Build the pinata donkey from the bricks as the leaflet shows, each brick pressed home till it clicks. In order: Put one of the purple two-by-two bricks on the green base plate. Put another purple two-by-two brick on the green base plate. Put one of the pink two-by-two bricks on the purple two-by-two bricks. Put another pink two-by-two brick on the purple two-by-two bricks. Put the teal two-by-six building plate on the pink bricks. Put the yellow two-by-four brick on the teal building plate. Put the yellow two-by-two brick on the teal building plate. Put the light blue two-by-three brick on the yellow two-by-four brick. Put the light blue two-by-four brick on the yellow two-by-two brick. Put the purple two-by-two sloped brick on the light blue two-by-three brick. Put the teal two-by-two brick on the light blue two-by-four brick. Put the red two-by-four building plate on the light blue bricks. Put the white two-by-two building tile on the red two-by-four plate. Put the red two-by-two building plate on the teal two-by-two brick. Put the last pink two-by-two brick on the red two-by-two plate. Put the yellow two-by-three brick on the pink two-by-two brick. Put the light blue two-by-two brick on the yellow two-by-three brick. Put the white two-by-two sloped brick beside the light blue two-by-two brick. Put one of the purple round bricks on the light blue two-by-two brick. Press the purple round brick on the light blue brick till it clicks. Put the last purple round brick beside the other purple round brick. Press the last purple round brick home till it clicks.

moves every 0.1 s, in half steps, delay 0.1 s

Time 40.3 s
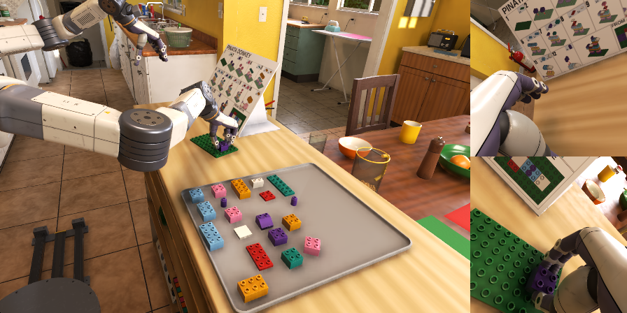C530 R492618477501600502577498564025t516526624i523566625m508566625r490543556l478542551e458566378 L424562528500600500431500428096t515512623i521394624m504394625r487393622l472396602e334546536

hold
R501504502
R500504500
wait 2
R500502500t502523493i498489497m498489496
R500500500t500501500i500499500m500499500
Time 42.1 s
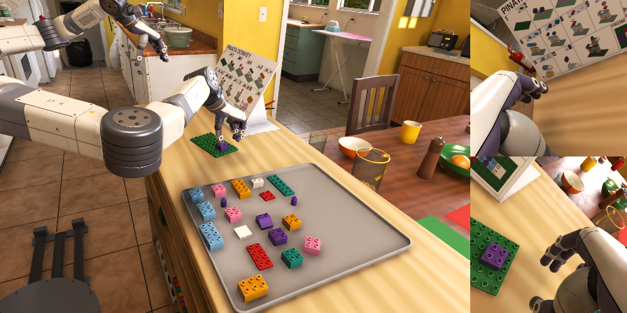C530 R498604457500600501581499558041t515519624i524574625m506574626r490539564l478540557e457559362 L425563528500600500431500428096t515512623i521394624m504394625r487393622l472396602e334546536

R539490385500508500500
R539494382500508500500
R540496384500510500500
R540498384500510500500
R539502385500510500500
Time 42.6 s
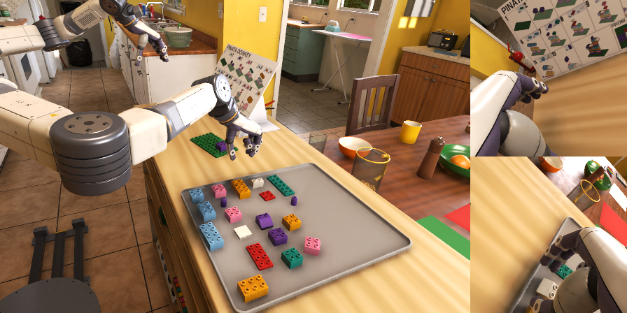C530 R508602430500600500585499553040t515519624i524574625m506574626r490540566l479539559e449554342 L424563528500600500431500428096t515512623i521394624m504394625r487393622l472396602e334546536

R539504382500508500500
R539506385500508500500
R539508382498508501500
R539510385498510501500
R539516385500510500500
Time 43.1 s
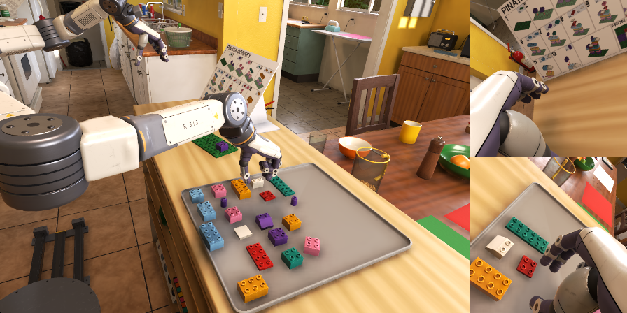C530 R517603402500600500589500546040t515519624i524574625m506574626r490540566l479539559e440549329 L424563528500600500431500428096t515512623i521394624m504394625r487393622l472396602e334546536

R538520391500510500500
R533526401500510500500
R528528419500508500500
R520532441500506500500
R513532462500504500500
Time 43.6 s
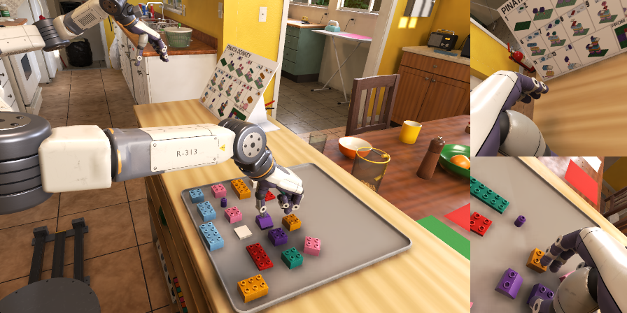C530 R525607378500600501592500539040t515519624i524574625m506574626r490540566l479539559e435546323 L424563528500600500431500428096t515512623i521394624m504394625r487393622l472396602e334546536

R506522484
hold
hold
hold
R499516498
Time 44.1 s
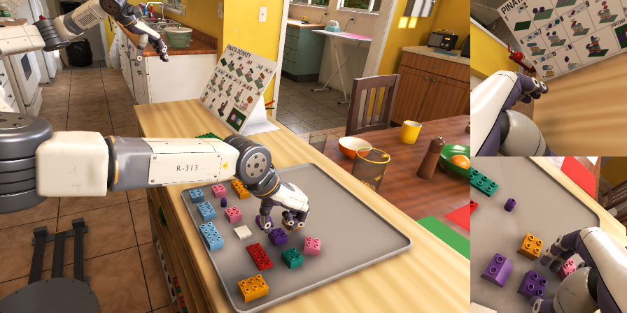C530 R527612373500600501593500538040t515519624i524574625m506574626r490540566l479539559e435546323 L424563528500600500431500428096t515512623i521394624m504394625r487393622l472396602e334546536

R499532498
R499538498
R500528500
R500516500
hold
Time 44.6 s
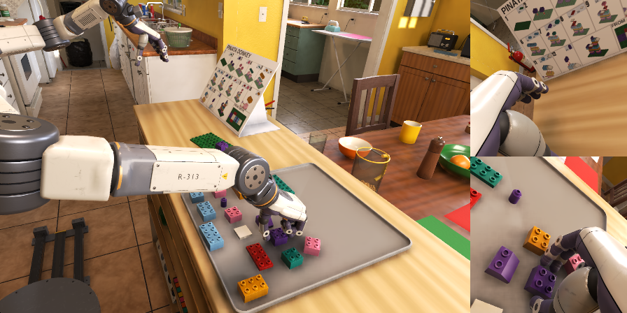C530 R526618373500600501593500538040t515519624i524574625m506574626r490540566l479539559e435546324 L425563528500600500431500428096t515512623i521394624m504394625r487393622l472396602e334546536

hold
hold
Rt500505500i500495500m500495500
hold
Ri500495500m500494500
Rt499504500i500495500m500494500
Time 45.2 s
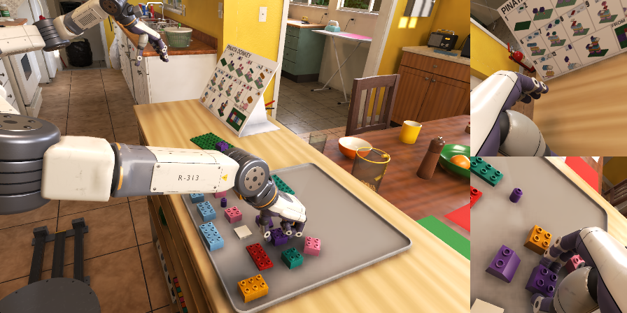C530 R526618373500600500593500538032t516523624i524570625m506570626r490540566l479539559e436546324 L425563528500600500431500428096t515512623i521394624m504394625r487393622l472396602e334546536

Rt499504500i500495500m500494500
Rt500499500i500495500m500499500
Rt500504499i499499499m500498498
Rt501510498i499497499m500496498r500500498l500500498
Rt502516496i499496498m500493497r500500497
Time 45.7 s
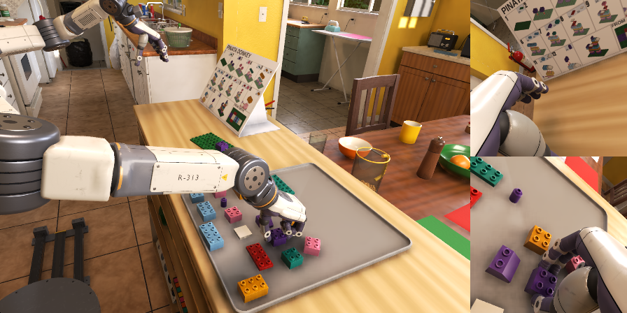C530 R526618373500600501593500538029t515523624i524567625m506567625r490540566l479539559e436546324 L425563528500600500431500428096t515512623i521394624m504394625r487393622l472396602e334546536

Ri499494499l501500497
Rt501515497i499493499m499492498r500500497
Rr500500497l501501498
Rt500514497i499492498l500500498
Rr500500497l500500498
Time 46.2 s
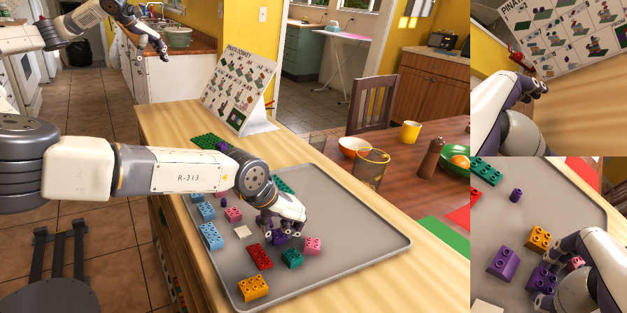C530 R526618373500600501593500538027t516525624i523567626m506566626r491540561l479540556e436546324 L424563528500600500431500428096t515512623i521394624m504394625r487393622l472396602e334546536

R500490500l500500498
R500470500i500493498r500500497l500501498
R495450511499498498500
R487438531500496500500
R475442560500492500500r499501499l500501498
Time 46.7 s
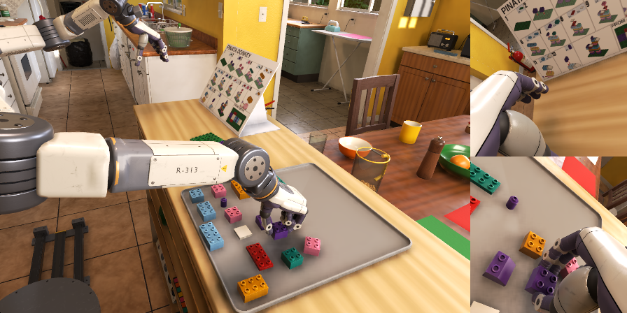C530 R526612374500600500592500538027t515525624i524567625m506566626r491540558l479540553e435546323 L425563528500600500431500428096t515512623i521394624m504394625r487393622l472396602e334546536

R467454584500492500500
R461470603500490500500
R458480610500492500500r500501499l500501499
R456486614500492500500
R456490614500492500500
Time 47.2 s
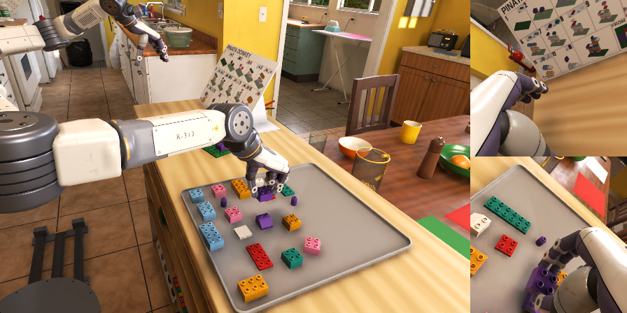C530 R518603395501600500590499544027t515525624i524567625m506566626r490541557l478542551e437547325 L425563528500600500431500428096t515512623i521394624m504394625r487393622l472396602e334546536

R456494614501492502500r500502499
R456496614501492502500
R456498614500492500500e540518553
R457498613500492500500e540518560
R456500614500492500500e540518567
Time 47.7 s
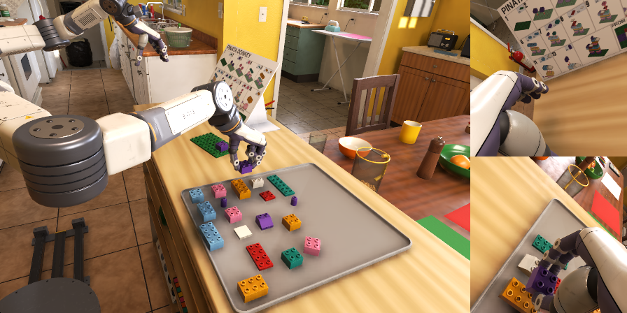C530 R507602422500600500587500550027t515525624i524567625m506566626r490543556l478542551e445552335 L425563528500600500431500428096t515512623i521394624m504394625r487393622l472396602e334546536

R455504612500492500500e537520567
R455504612500492500500
R456506611502492499500
R456506611502492499500
R455512612500492500500
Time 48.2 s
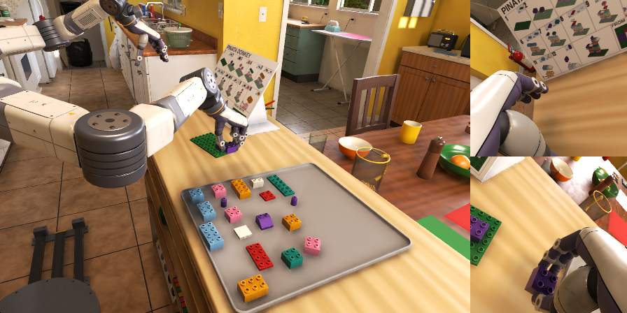C530 R497603448501600501583499555027t515525624i524567625m506566626r490543556l478542551e454556352 L425563528500600500431500428096t515512623i521394624m504394625r487393622l472396602e335546536

R455514612500492500500
R457516613500492500500
R459520607502492499500
R459524604500492500500e507516594
R462530590500492500500e502514583
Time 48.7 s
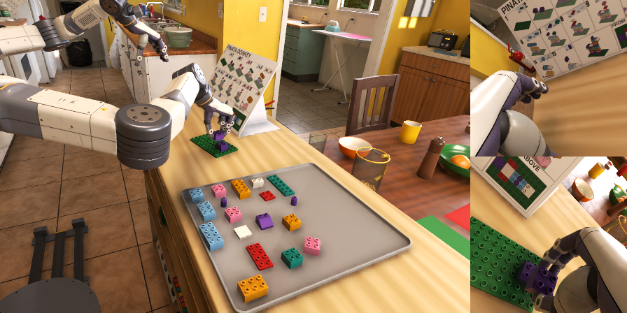C530 R487606475501600501579499561027t515525624i524567625m506566626r490543556l478542551e459562374 L425563528500600500431500428096t515512623i521394624m504394625r487393622l472396602e335546536

R472532577502492499500e498514566
R480534552502494499500
R488534529
R493526512
hold
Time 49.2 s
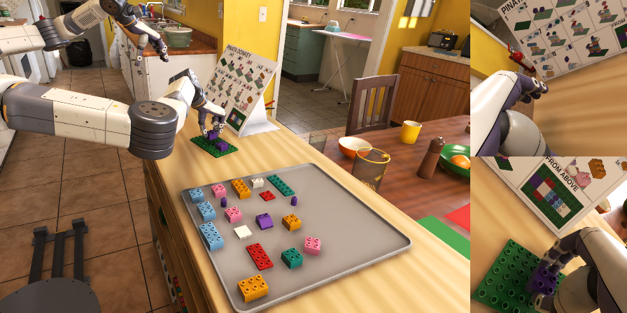C530 R481614489501600501576499564027t515525624i524567625m506566626r490543556l478542551e458565388 L425563528500600500431500428096t515512623i521394624m504394625r487393622l472396602e334546536

hold
R500500500
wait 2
R501504502499498503500
R501508502499496503500
R501512502
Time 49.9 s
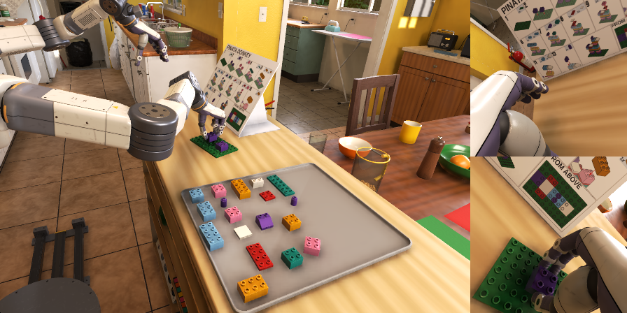C530 R481615489500600501576499565027t515525624i524567625m506566626r490543556l478542551e458566388 L424563528500600500431500428096t515512623i521394624m504394625r487393622l472396602e334546536

R501512502
R500508500
hold
hold
R500508500t502525492i498488496m500488495r500500501l500499501
R500516500t504538484i497481493m500481491
